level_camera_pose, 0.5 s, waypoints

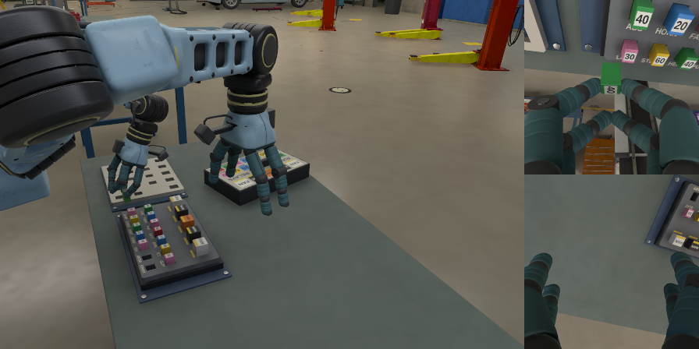R -18 325 589, 0 100 0, -68 0 73, 112, tips 19 -66 131, 19 66 131, -19 66 131, -19 -66 131. L -347 510 901, -38 89 -24, 55 1 -84, 14, tips 18 14 131, 19 -16 131, -19 -7 128, -19 7 128. Base. Camera 599, 1 46 89, 100 -2 0
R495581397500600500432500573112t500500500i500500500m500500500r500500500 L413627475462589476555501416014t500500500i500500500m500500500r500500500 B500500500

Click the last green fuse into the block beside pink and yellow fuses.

L427627449485589458594499466000t500492498i500512496m500503499r500497498
